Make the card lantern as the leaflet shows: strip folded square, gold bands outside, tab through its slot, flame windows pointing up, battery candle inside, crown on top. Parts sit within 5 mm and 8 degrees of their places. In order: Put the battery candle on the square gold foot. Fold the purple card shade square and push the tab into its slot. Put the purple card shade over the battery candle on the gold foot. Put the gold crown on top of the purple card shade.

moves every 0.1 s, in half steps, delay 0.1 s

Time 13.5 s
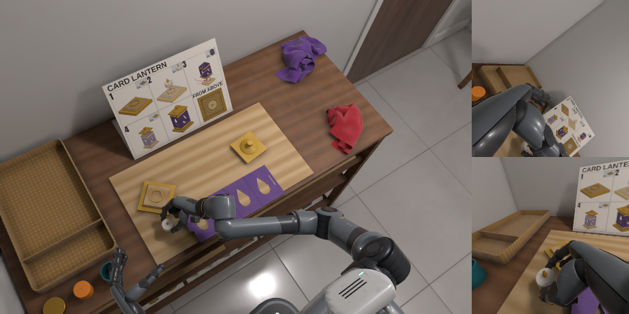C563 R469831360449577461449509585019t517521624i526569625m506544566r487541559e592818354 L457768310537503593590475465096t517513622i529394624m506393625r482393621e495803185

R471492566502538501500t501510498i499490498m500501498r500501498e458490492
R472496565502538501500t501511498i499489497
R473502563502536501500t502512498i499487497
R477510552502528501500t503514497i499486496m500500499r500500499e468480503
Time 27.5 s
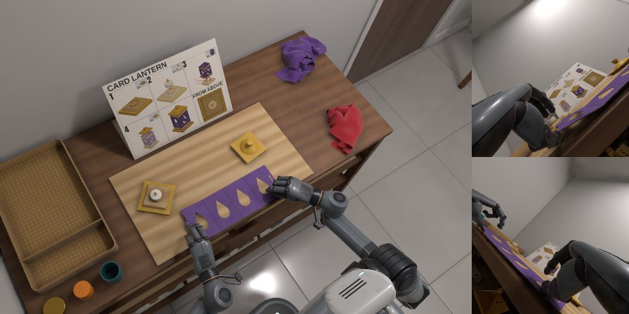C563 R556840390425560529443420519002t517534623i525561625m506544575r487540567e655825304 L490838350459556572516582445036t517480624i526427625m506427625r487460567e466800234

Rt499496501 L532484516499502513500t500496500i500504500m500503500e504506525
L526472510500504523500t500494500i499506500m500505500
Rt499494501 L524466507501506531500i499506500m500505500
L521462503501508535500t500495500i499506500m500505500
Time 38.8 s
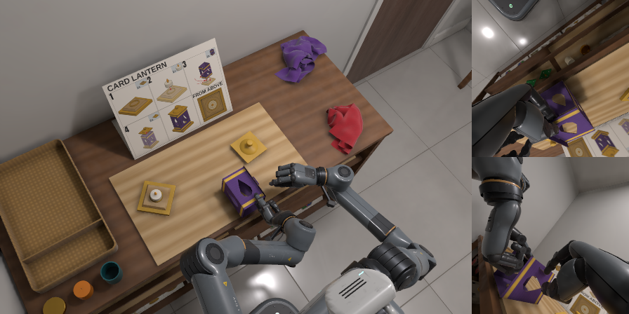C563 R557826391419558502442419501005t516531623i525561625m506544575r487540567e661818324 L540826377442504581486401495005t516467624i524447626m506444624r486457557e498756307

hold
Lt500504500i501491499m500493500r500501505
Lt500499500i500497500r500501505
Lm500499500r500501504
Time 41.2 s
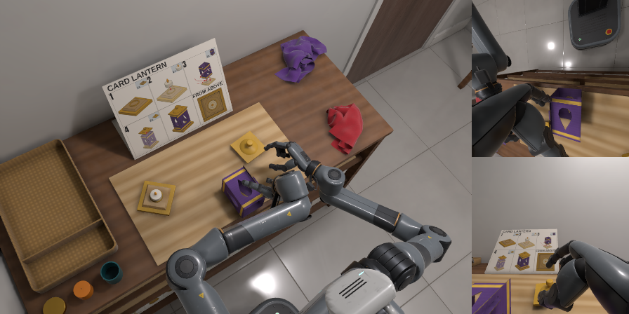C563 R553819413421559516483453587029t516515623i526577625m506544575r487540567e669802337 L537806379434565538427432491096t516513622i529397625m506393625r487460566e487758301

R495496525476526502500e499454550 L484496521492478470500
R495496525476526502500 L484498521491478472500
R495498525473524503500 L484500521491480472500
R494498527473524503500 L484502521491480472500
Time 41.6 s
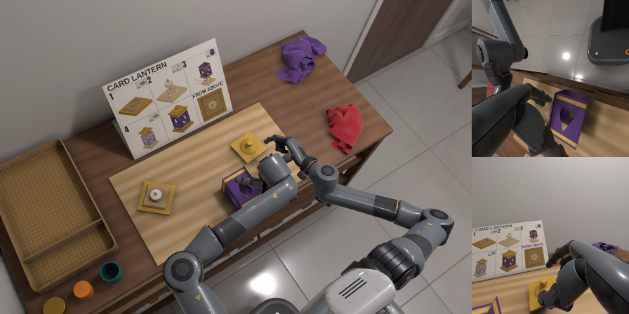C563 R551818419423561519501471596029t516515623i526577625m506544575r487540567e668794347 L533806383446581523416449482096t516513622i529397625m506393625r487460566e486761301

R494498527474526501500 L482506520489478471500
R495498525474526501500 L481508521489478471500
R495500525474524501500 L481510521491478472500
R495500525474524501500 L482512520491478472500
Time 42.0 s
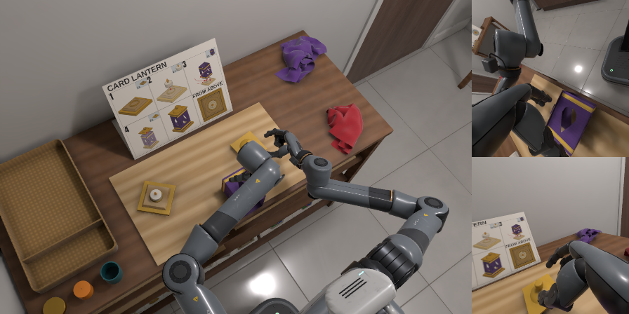C563 R550818424425563520519491598029t516515623i526577625m506544575r487540567e664791354 L530808387462592509410466471096t516513622i529397625m506393625r487460566e487765301

R495500525474526501500e472496532 L482512520489478471500
R494500522477524500500e471498530 L481512521491478472500
R495500520481520501500 L481510521492478470500
R497500514486514501500 L482512520492478470500
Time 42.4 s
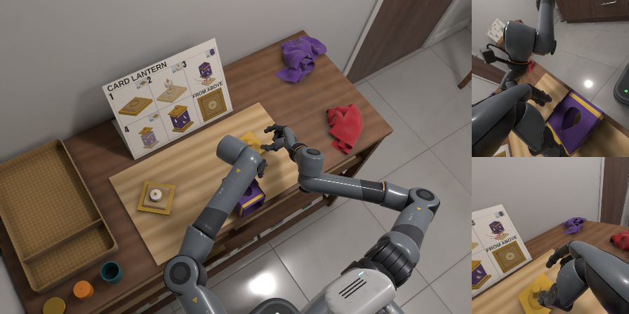C563 R549819430428566522536508593029t516515623i526577625m506544575r487540567e658791360 L527811391483598498411483458096t516513622i529397624m506393625r487460566e488769301

R498500508490508501500 L480512519491480472500
R501500503496504500500 L483514518492482474500
L487512515491484479500
R500500500 L490510510495488485500
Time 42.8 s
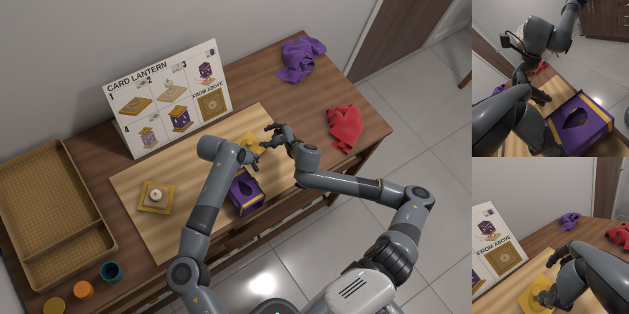C563 R549819431429567522539513591029t516515623i526577625m506544575r487540567e656792361 L523814395503599490415497447096t516513622i529397624m506393625r487460566e490772302

R498498499500500500500 L494508506499492490500
hold
L498502499
R500500500
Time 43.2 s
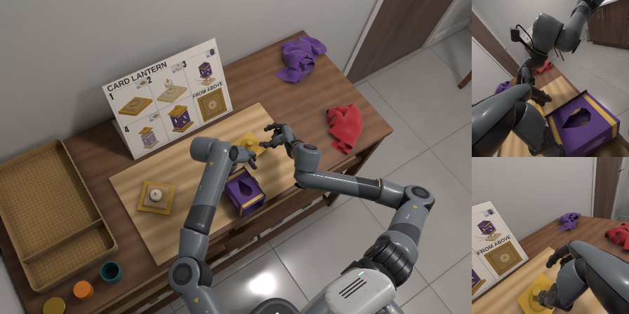C563 R549819430429567522539513591029t516515623i526577625m506544575r487540567e656792361 L523815395508599490417501444096t516513622i529397624m506393625r487460566e490773302

L500500500
hold
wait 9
L498504499
L497508498
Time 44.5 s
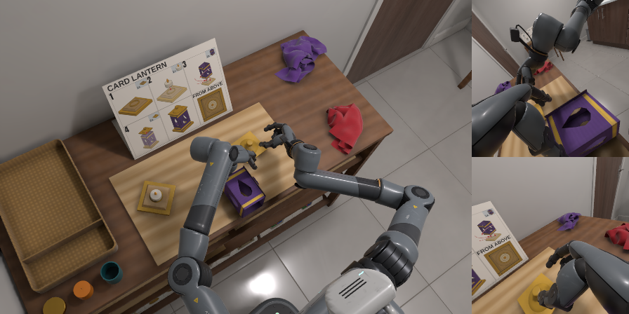C563 R549819431429567521539513591029t516515623i526577625m506544575r487540567e656792361 L523815396508599490417501444096t516513622i529396624m506393625r487460566e490773301

L497516498
L498524496
L498532496497498501500
L497536498
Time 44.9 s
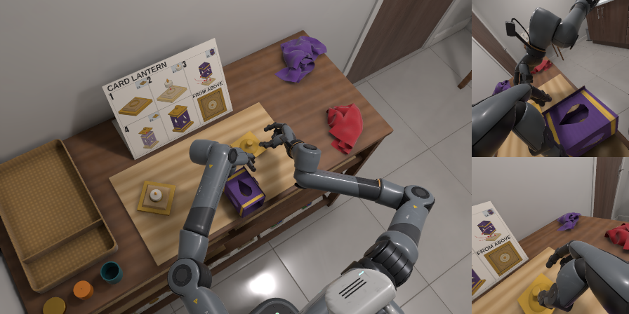C563 R549819431429567521539513591029t516515623i526577625m506544575r487540567e656792361 L522820395507599489418500443096t516513622i529396624m506393625r487460566e490776301

L498536499500500500500
L500530500t500491502i500502501m500503500
L503520499t500489502i499508501m500508500
L501512498t500490501i499511500m500511499
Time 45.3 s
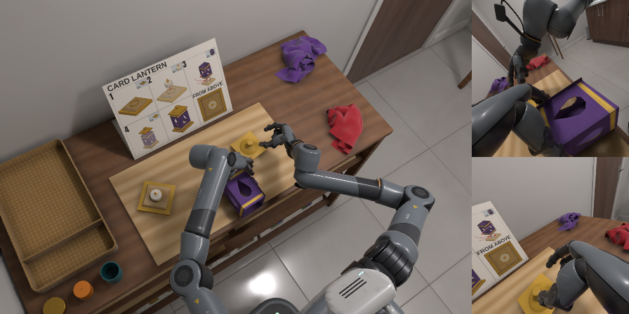C563 R549819431429567521539513591029t516515623i526577625m506544575r487540567e656792361 L522827395507599489418500443093t516507623i529399625m506397625r487460566e491778301

L500506500t500499501i500501500m500511500
L500504500t500496501m500499500
Lt501490502i500500501m500497501r500500499
Lt501484502i500506502m500501501r500500497
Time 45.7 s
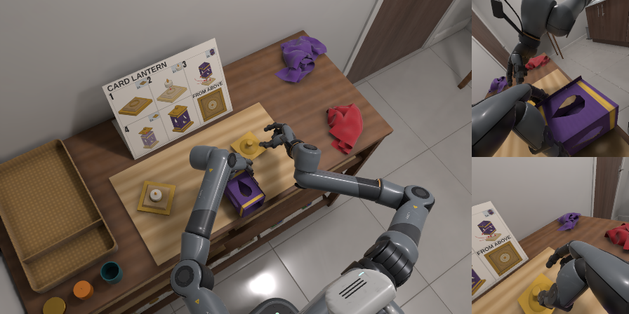C563 R549819430429567522539513591029t516515623i526577625m506544575r487540567e656792361 L522827395507599489418500443088t516505624i529399625m506402625r487460566e491779301

Li499509502
Lm500504500r500500497
Lt500488501i499511502r500500497
Lt500487501i499508501
Lr500500497
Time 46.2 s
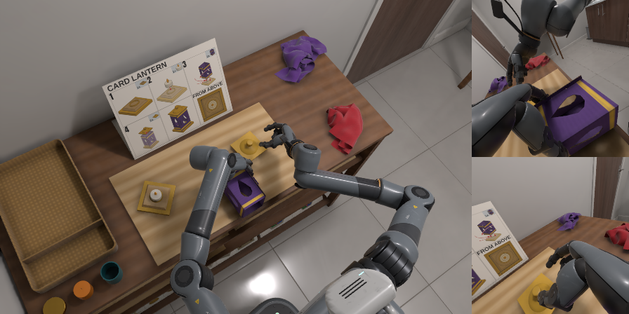C563 R549819430429567521539513591029t516515623i526577625m506544575r487540567e656792361 L522827395507599489418500443084t516503624i528402625m506404625r487460561e491779301

hold
L500498500t502487502r500499497
L500490500
L496478500502498504500e486486497
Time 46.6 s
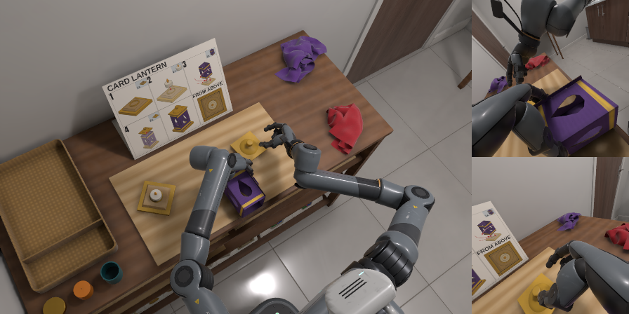C563 R549819431429567521539513591029t516515623i526577625m506544575r487540567e656792361 L522827395507599489418500443083t516502624i528402625m506403625r487459558e491779301

L488466498507496508500m500503500r500499499e472482489
L481460494508494514500
L471460490512490519500
L463464488516488525500
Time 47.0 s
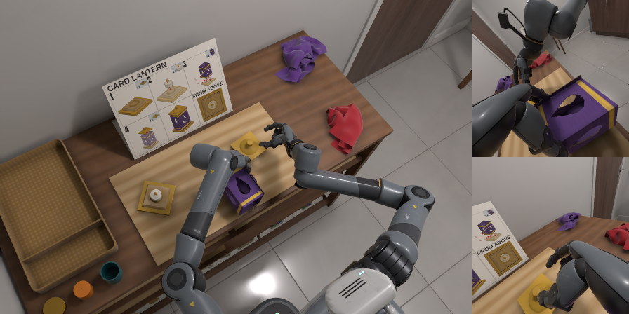C563 R549819431429567521539513591029t516515623i526577625m506544575r487540567e656792361 L517819394498600495421495439083t517502624i528402625m506403625r487458557e484775297

L461470487518486529500
L461472487520486530500
L461476487520486530500
L459476488518486529500
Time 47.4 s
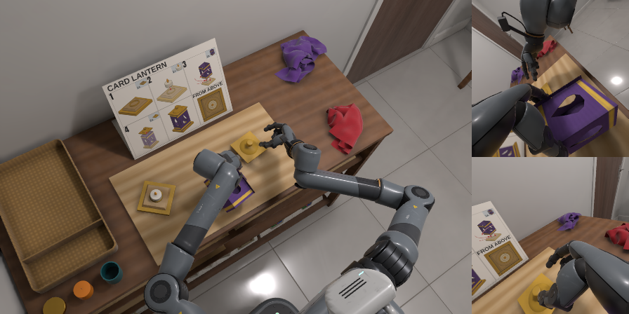C563 R549819431429567521539513591029t516515623i526577625m506544575r487540567e656792361 L508812392475597508430488430083t517502624i528402625m506403625r487458557e474772289

L459478488518486529500
L458478490520486530500t500488501r500499499
L459480491520486530500
L459482491520486530500
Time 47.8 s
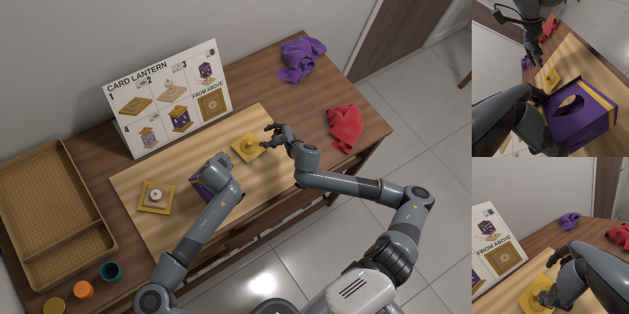C563 R549819431429567521539513591029t516515623i526577625m506544575r487540567e656792361 L498807390454587517441484421083t516502624i528402625m506403625r486457556e469770283

L460484489517486531500
L458484490517486531500
L458484490520486530500e488494484
L458486490520486530500
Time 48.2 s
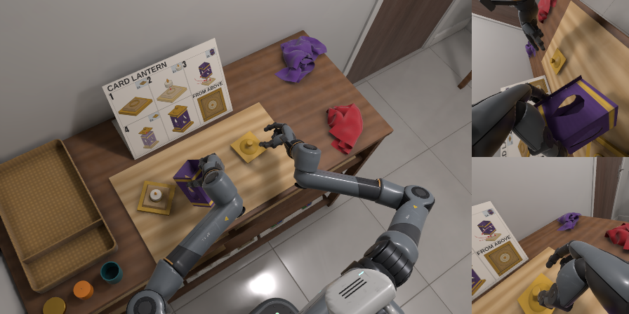C563 R549819431429567521539513591029t516515623i526577625m506544575r487540567e656792361 L489803387434572522454483413083t516502624i528402625m506403625r486457556e466769279

L458486490520486530500
L459488491518486529500t502489501
L458486492519484532500
L457486491519484532500
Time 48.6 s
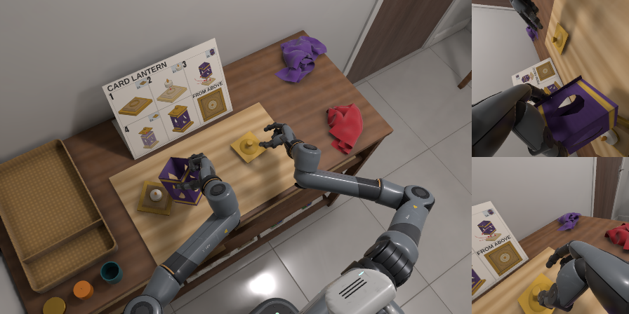C563 R549819430429567521539513591029t516515623i526577625m506544575r487540567e656792361 L479799385417552522467487407083t516502624i528402625m506403625r486457556e465770276

L457490491520486530500
L457494491518486529500
L457502491518486529500
L460508493518486529500
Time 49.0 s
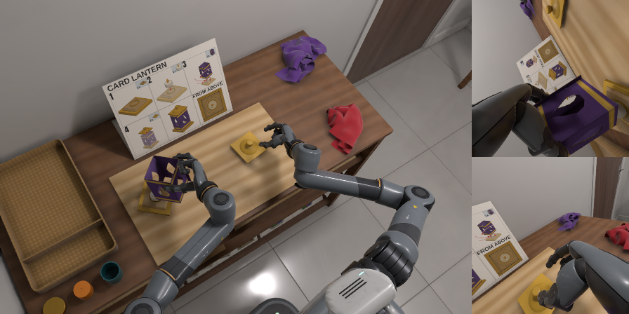C563 R549819430429567521539513591029t516515623i526577625m506544575r487540567e656792361 L469797383406530518479494402083t517502624i528402625m506403625r486457556e464773275

L466518494516488525500e503512502
L475524495511492518500
L485520498506496510500
L492516498501498505500
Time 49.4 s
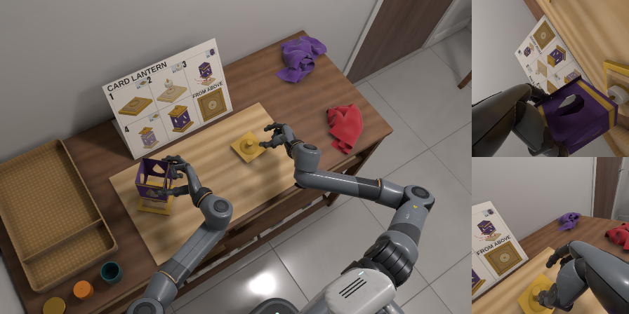C563 R549819431429567521539513591029t516515623i526577625m506544575r487540567e656792361 L463801382402515514486500401083t517502624i528402625m506403625r486457556e465775275

L498508499501498503500
hold
L500500500
hold
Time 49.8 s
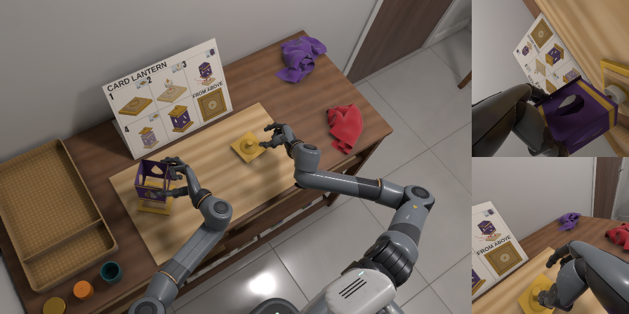C563 R549819431429567521539513591029t516515623i526577625m506544575r487540567e656792361 L463802382402514513487500401083t517502624i528402625m506403625r486457556e466776275

hold
hold
L501504498
L501512498
L501522498497500501500
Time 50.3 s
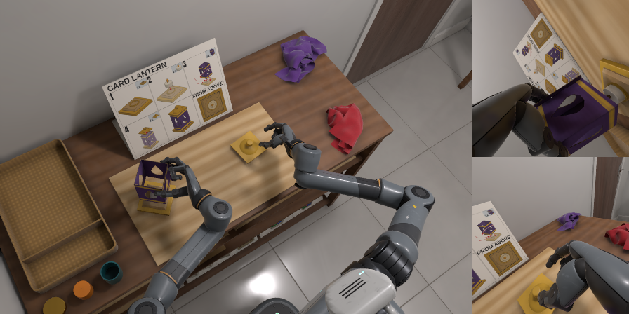C563 R549819431429567521539513591029t516515623i526577625m506544575r487540567e656792361 L463803382402514513487500401083t517502624i528402625m506403625r486457556e466777275

L500530496496500502500
L500536496
L499538497
L501534498
